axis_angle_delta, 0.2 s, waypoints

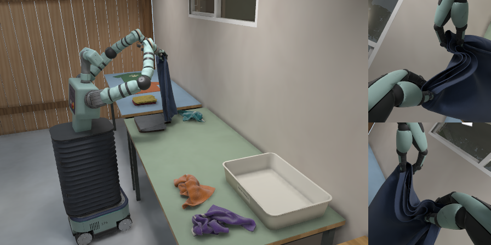R 588 -120 505, 25 20 -95, 89 33 31, 0, tips 15 52 100, 18 65 105, 3 62 105. L 591 9 528, 25 15 -96, -90 39 -18, 0, tips 13 -52 100, 18 -65 105, 4 -65 105. Base. Camera -311 -2133 939, 43 82 -38, 88 -48 -3

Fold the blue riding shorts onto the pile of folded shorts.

right position: 0.7 -0.3 0.4; rotation: 0.42 -0.16 -0.89 2.7; thumb: 0.1 1.8 -1.1; index: -0.1 -1.9 -0.4; middle: 0.0 -1.0 -0.4
left position: 0.7 -0.4 0.5; rotation: 0.39 -0.91 0.16 1.4; thumb: 0.4 -1.7 -1.1; index: -0.1 2.0 -0.5; middle: 0.0 1.0 -0.3
base: 0.0 0.0 0.0
